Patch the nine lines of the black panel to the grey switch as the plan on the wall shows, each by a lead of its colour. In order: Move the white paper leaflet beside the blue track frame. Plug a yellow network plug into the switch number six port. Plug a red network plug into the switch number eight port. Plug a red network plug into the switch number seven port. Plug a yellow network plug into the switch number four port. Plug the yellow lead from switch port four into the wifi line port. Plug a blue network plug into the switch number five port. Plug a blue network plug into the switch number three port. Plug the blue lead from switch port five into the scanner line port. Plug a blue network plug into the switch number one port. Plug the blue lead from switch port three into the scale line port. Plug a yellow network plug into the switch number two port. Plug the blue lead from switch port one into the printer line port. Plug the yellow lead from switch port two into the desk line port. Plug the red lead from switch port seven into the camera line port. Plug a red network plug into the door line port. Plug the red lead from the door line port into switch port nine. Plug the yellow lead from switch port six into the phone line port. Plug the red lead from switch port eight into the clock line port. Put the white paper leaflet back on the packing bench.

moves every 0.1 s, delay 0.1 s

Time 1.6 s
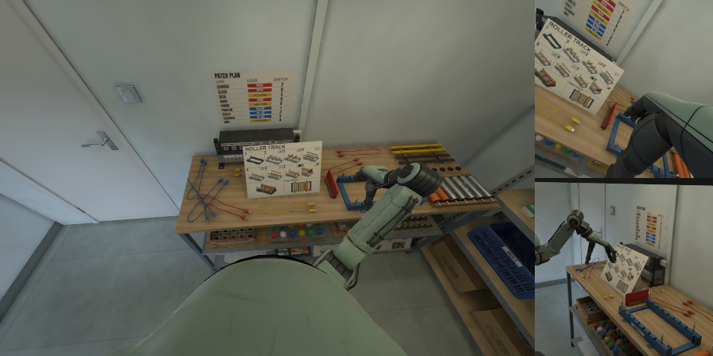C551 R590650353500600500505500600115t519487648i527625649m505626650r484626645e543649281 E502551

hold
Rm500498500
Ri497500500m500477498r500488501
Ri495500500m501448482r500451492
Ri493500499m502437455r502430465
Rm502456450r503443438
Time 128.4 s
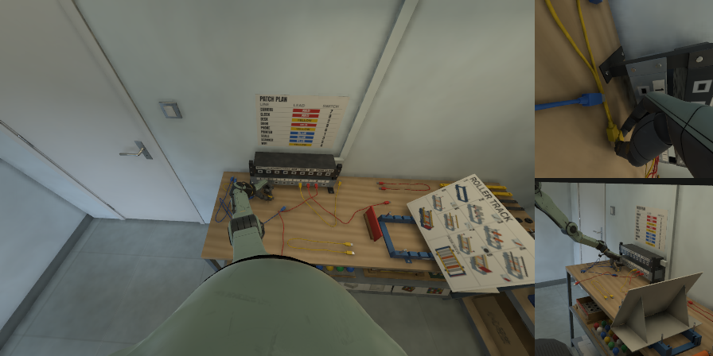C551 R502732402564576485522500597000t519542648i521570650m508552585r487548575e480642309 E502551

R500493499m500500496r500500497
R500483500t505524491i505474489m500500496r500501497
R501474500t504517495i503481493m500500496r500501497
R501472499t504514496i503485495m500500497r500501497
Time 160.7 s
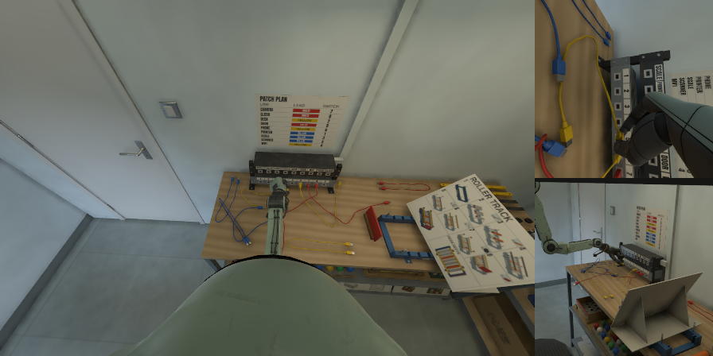C551 R523710398558571540449494586001t521542648i523570650m508554576r487551567e500665265 E502551

R499499504501484500500
R499499503501484499500
R500500503501483499500
R500501503502482500500
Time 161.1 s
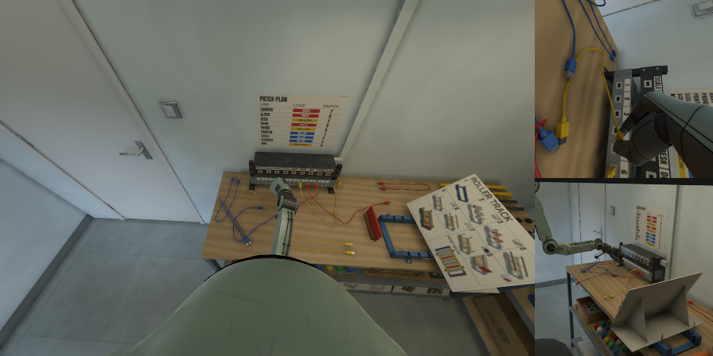C551 R523710400548570553430494571001t521542648i523570650m508554576r487551567e502665265 E502551

R500502504502482500500
R501503504502481500500
R502503503502481501500
R503503503502482501500
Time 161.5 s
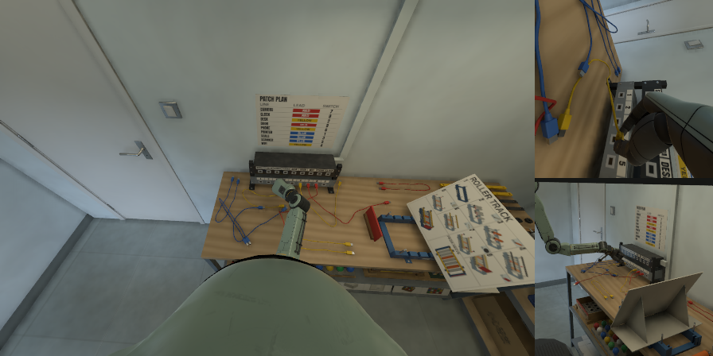C551 R522710402531568567413492548001t521542648i523570650m508554576r487551567e506664270 E502551

R503503502502482501500
R503503501502481501500
R503505501502482501500
R502509503502485501500
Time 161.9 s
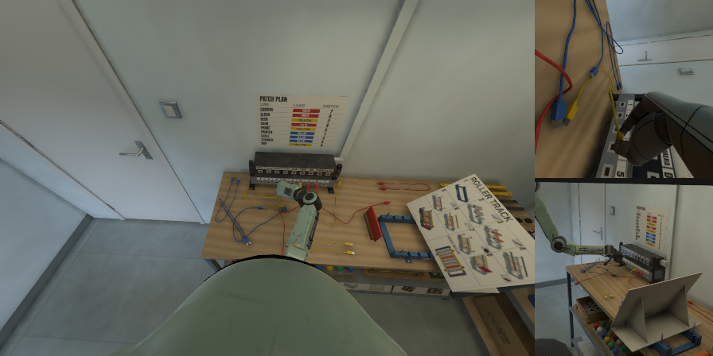C551 R523712403510565575403489522001t521542648i523570650m508554576r487551567e513660278 E502551

R502513504501489501500
R501516504500494501500
R500513503
R500506501500499500500
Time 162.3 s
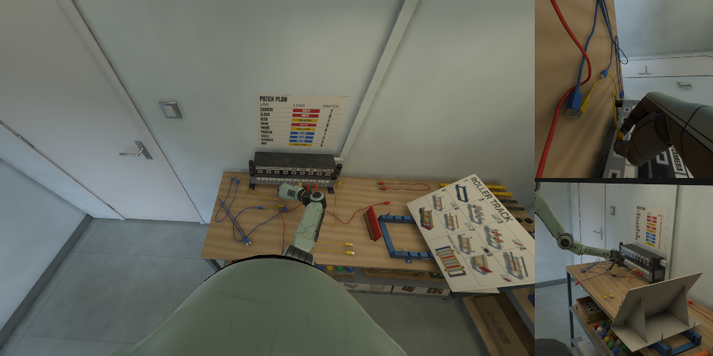C551 R523718404498564577401487508001t521542648i523570650m508554576r487551567e519655287 E502551

hold
hold
hold
R500501507500500498500
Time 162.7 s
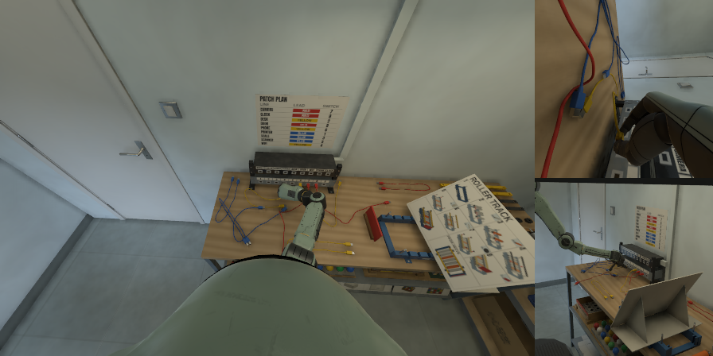C551 R523718405498564577401488507001t521542648i523570650m508554576r487551567e520654289 E502551

R499502513500500496500
R500501513
R500501509
R500500507
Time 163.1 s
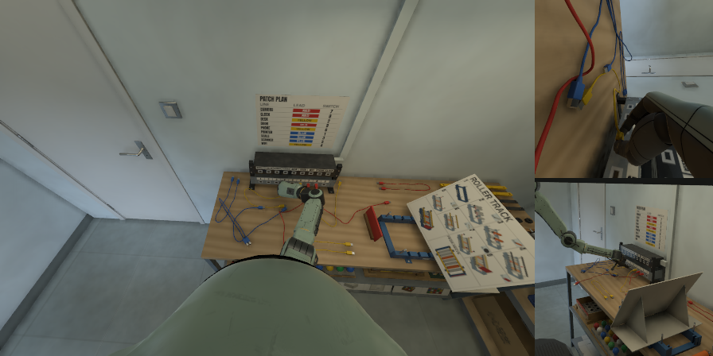C551 R523719409500564577401491507001t521542648i523570650m508554576r487551567e521652292 E502551

R501500506500499500500
R501501507500498500500
R501502506500498500500
hold
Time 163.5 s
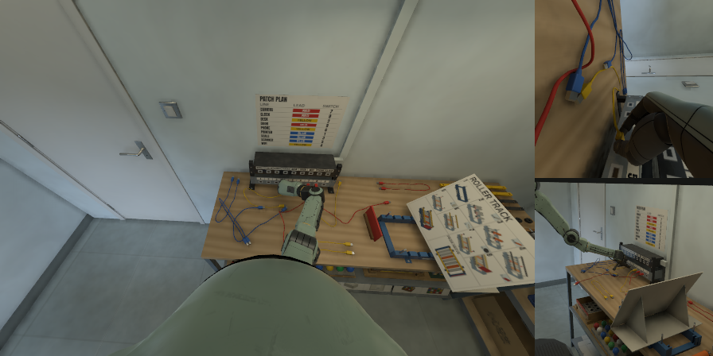C551 R523719412498563577401491505001t521542648i523570650m508554576r487551567e522648298 E502551

hold
hold
hold
R500501504500499500500t505537483i506463481
R501501507t505539481i507462479
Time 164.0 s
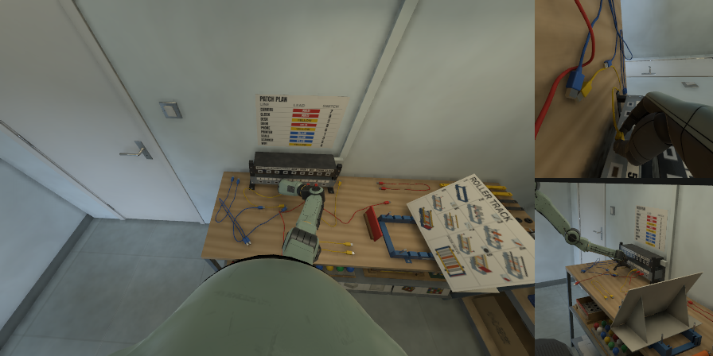C551 R523719413498563577401491505001t522542648i523570650m508554576r487551567e523647299 E502551

R502500508i507461479
R502501510
R502501511
R502501512t503538481
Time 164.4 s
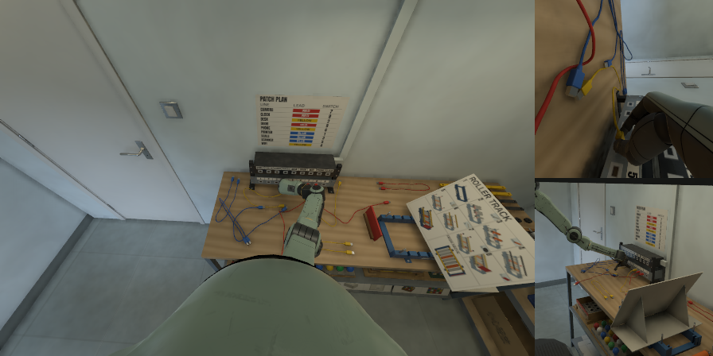C551 R524719414497564577400491503000t522543648i522571650m508554576r487551567e525645303 E502551

R502501512
hold
hold
hold
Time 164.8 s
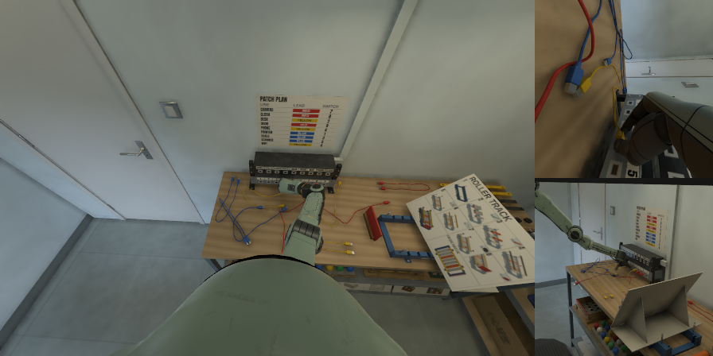C551 R524719415497564577400491503000t522543647i522571650m508554576r487551567e525643305 E502551

R501500504t502530488i505469486
R500500501t501510497i502489497
R500500500t500500499i499500500
Rt500500499i499500500
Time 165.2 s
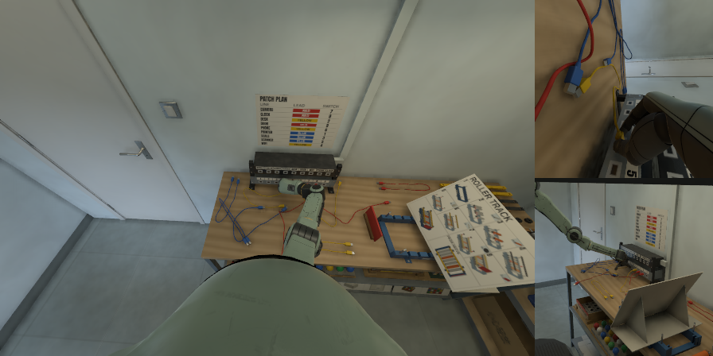C551 R524719414497563577400491504001t522542648i523572650m508554576r487551567e524645302 E502551

Rt500500499i500500499
R501499500t500501500i500499499
R501495496t500499500i500501499
R500491491499501500500t499495501i499504500m500500502r500499502
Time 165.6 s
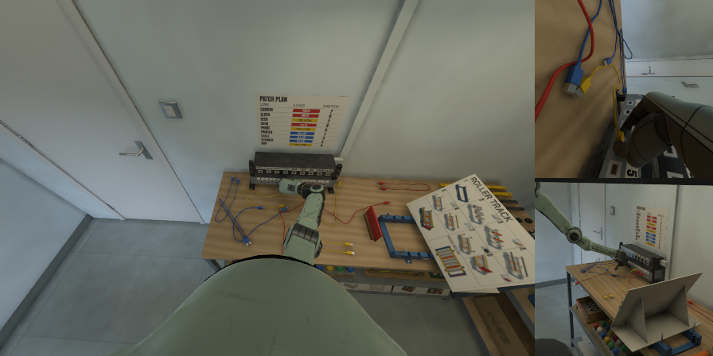C551 R524719414497563577400491504004t522541647i522574650m508554576r487551567e524645301 E502551

R499489488498504500500t499494501i499504500m500497505r500499506
R498488486497507500500t498496501m500499509r500497508
R496490488496511501500m500500505r500498508
R494493492496515502500t499499500i500499500m500500503r500499506
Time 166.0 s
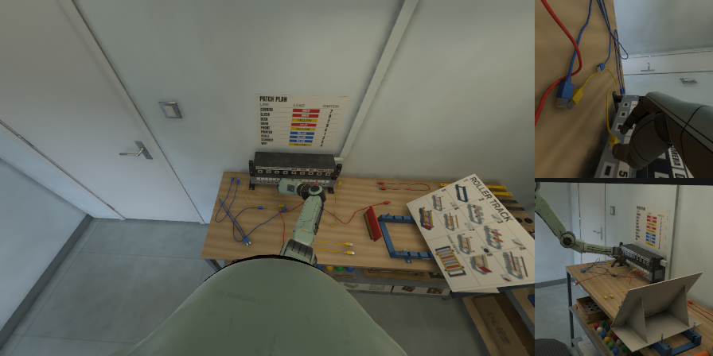C551 R524714409503566575401491512011t520535648i521578650m508552583r487549574e519653291 E502551

R493495495496517502500i500499500m500500503r500500504
R492495494495517501500
R492494491495517501500m500500503
R492493489495517502500m500500503
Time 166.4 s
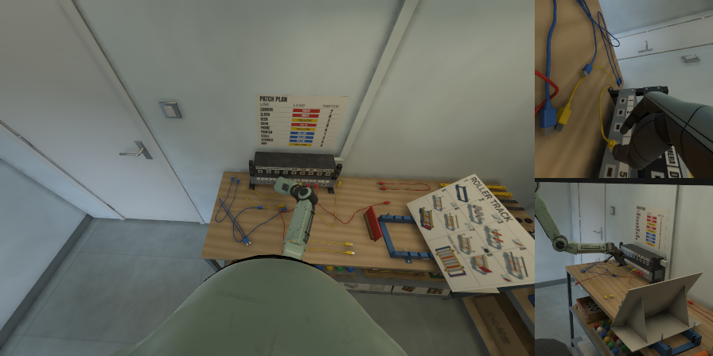C551 R521712405520572566408491537011t520535648i521578650m508552586r487548579e512659280 E502551

R493493487494517502500
R493493487494517501500
R493495488495517501500
R494497488496517502500m500501501
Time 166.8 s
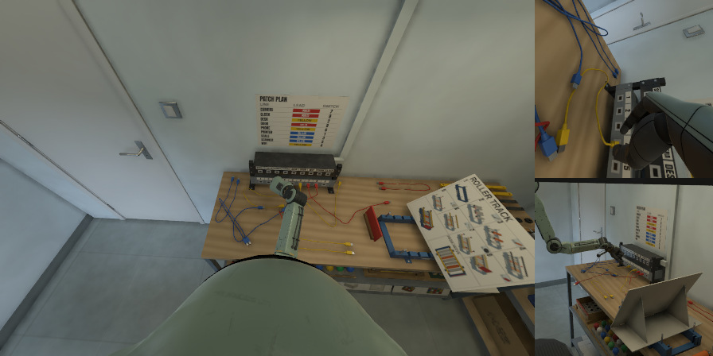C551 R519709399534578553421493561011t520535648i521578650m508552589r487548579e505663271 E502551

R494498487497518502500
R494498487497518502500
R494499487497518502500
R494500487497518501500
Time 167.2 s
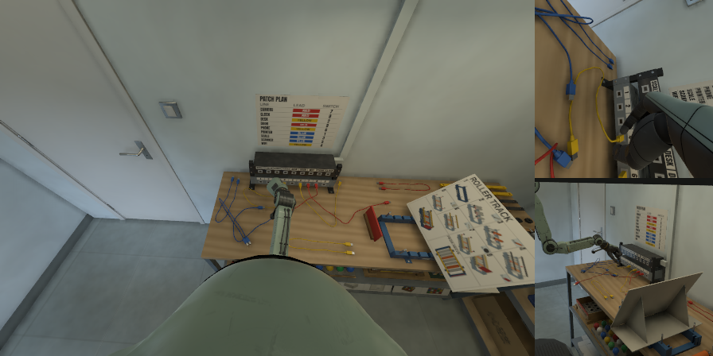C551 R516708393543582538440495580011t520535648i521578650m508553590r487548579e501665265 E502551

R493500486497518501500
R493499487497517501500
R494499487497517501500
R494500488497517501500
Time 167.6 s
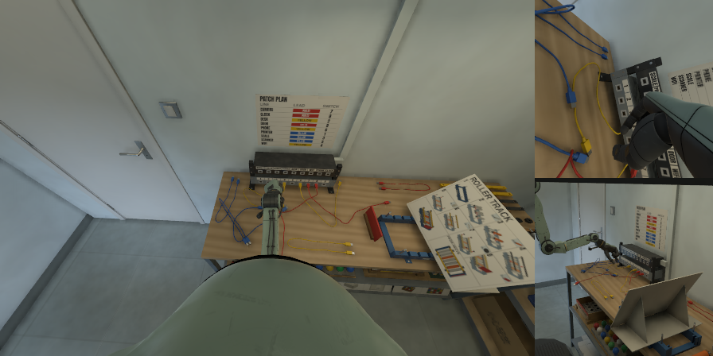C551 R514708386550584522463497593011t520535648i521578650m508553590r487548579e498666261 E502551

R495504491497516501500
R496509493498513500500
R498515495499508500500
R499518497500504500500
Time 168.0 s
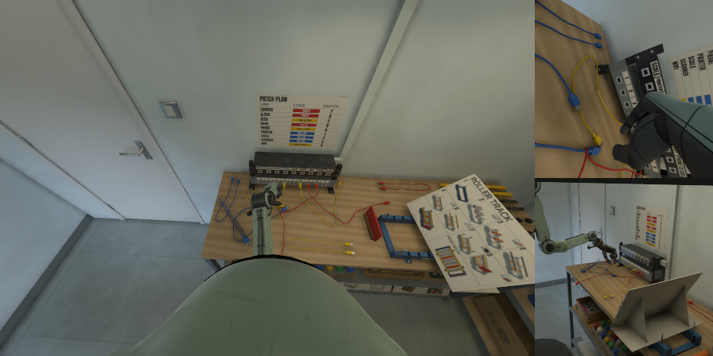C551 R512711382552585508484500599011t520535648i521578650m508553590r487548579e496666262 E502551

R499514498500502500500
hold
R500501500
hold
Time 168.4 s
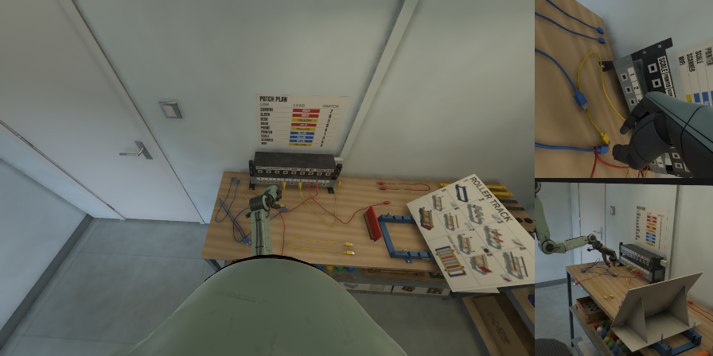C551 R512715381553585506487500599011t520535648i521578650m508553590r487548579e496666262 E502551

hold
R501504503
R503512508
R505520512
R505525513500501500500
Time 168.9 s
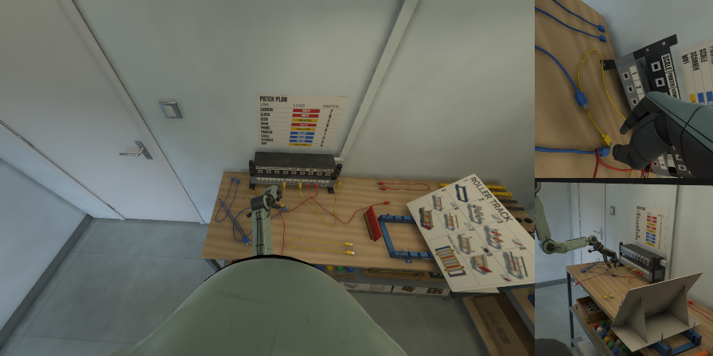C551 R513719383553585506487501599011t520535648i521578650m508553590r487548579e496666264 E502551

R504525509
R503521505
R501516502
R500512500
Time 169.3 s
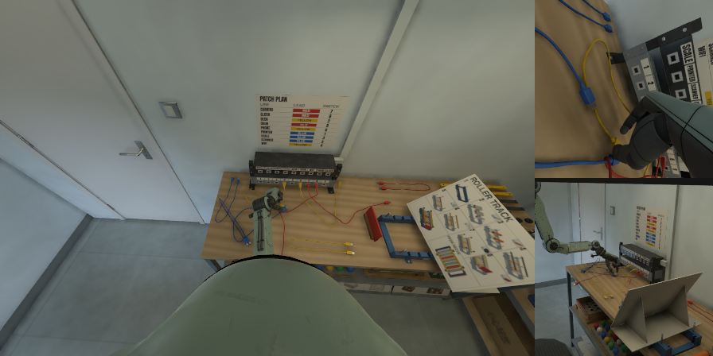C551 R515729387553585506488501599011t520535648i521578650m508553590r487548579e496664269 E502551

R500507502500502500500
R501503506500505500500
R501500508500505500500
R501500507500505500500
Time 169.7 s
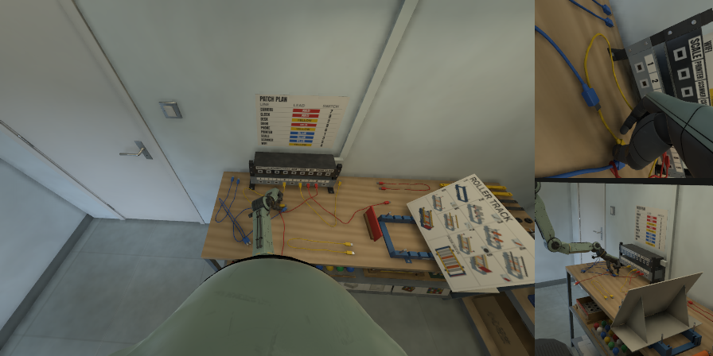C551 R515732389553585503493501600011t520535648i521577650m508553590r487548579e496663272 E502551

R501500506
R501500506500502500500
R502500505500502500500
R504500502500503500500
